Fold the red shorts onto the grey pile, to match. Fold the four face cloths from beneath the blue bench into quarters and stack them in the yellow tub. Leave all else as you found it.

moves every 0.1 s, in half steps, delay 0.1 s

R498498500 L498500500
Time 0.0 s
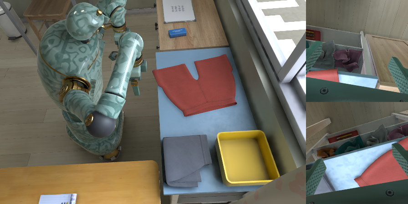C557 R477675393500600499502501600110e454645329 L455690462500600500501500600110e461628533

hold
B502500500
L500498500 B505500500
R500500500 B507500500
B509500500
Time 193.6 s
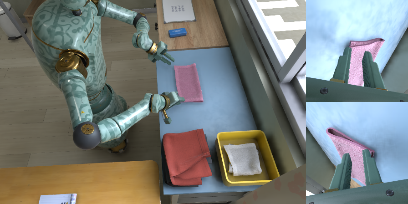C557 R526712396561564547430571493020e440656324 L517713461571570495570429507020e471696531

R491456495499500522500 L490456503499500522500
R493458495499500522500e511474505 L490460503499500522500
R496472497 L492474503500500514500
R498488500499500506500
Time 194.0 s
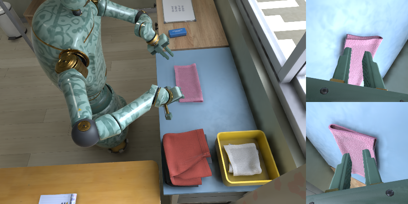C557 R524703394549574546419559492020e441651325 L516704461559580494580441508020e475690529

R498498500
hold
R500500502500498500528
R503502512494486501500
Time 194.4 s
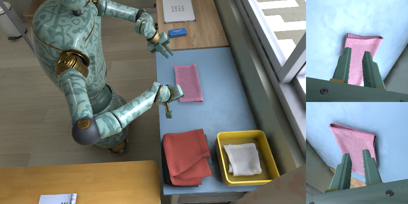C557 R524702394547575546418556491020e442650325 L515703462557582494582443508020e476689529

R507504523486476502500
R508504531482470502500
R508502531482468502500
R510502529482468500500
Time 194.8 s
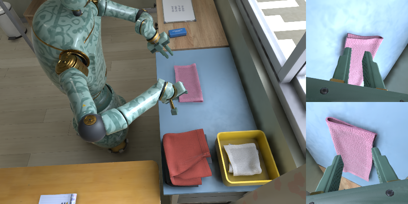C557 R525703398540580546420554476048e448648328 L515703462557582494582443508020e476689529

R510504529482468500500
R510504529482468502500
R510504529482470502500
R510502529482470502500
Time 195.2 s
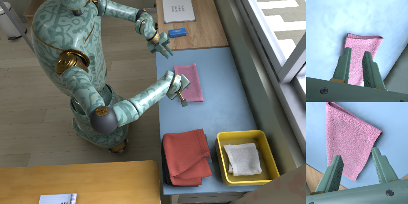C557 R527704404529586543428549451048e457646334 L515703462557582494582443508020e476689529

R510502529482468502500
R510502529482468502500e542484543
R510504529482470502500
R509502527482470500500
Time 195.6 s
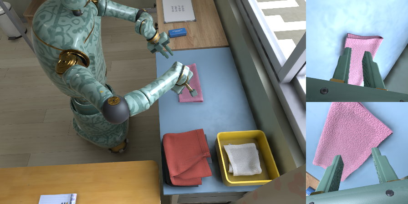C557 R530705410518591537441540430048e466644342 L515703462557582494582443508020e476689529

R509504527482470500500
R511504527482470502500 L500498500
R511502527480468502500
R511502527482468502500
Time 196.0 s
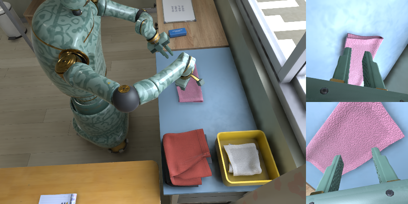C557 R532706416510596527458529414048e474642352 L515703462557582494582443508020e475689529

R511502527482470500500
R511502525482470500500
R511502525482470502500
R509512521484474502500
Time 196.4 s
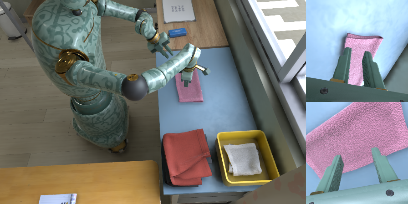C557 R535707421504599516478516404048e481642363 L515703462557582494582443508020e475689529

R508524517488480501500e519506544
R506530515490482499500
R508528515490482499500
R506528513488482499500
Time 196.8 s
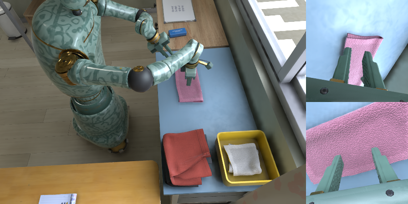C557 R537711425501600507494507400048e485643372 L515703462557582494582443508020e475689529

R506528513490484501500
R503522510494488501500
R502516504
R500514500
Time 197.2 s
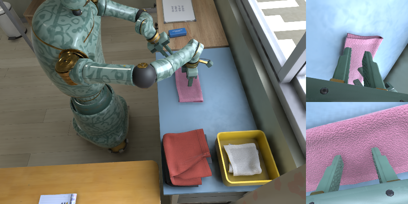C557 R538717428500600500506500400048e487647379 L515703462557582494582443508020e475689529

R498514500
R498512500
R498512498
hold
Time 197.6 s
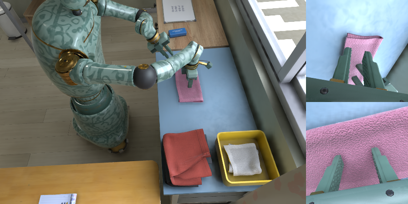C557 R538720428500600500506500400048e487648379 L515703462557582494582443508020e475689529

hold
hold
R500504500500500500492
hold
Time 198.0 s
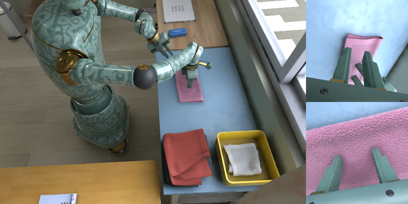C557 R538721428500600500506500400048e487649379 L515703462557582494582443508020e475689529

R498502500500500500492
hold
R498502498498500500492
hold
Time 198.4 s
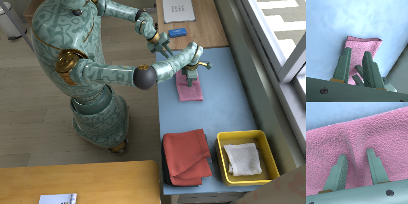C557 R538721428500600500506500400025e487649379 L515703462557582494582443508020e475689529

R498504500500500500492
hold
R498502500500502500492
hold
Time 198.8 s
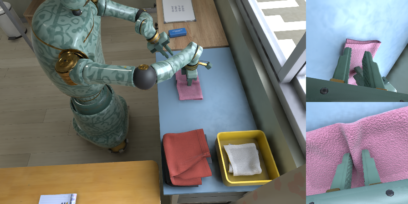C557 R538721428501600500506500400012e487649379 L515703462557582494582443508020e475689529

R500504500500500502495
hold
R498504500
hold
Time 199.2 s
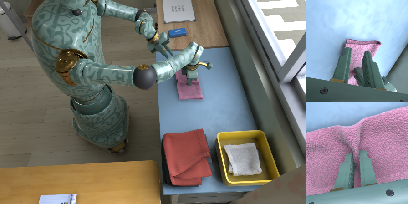C557 R538720428500600500506500400010e487649379 L515703462557582494582443508020e475689529

R500504500500500500496
hold
R498504500
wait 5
R498494500
R498486500
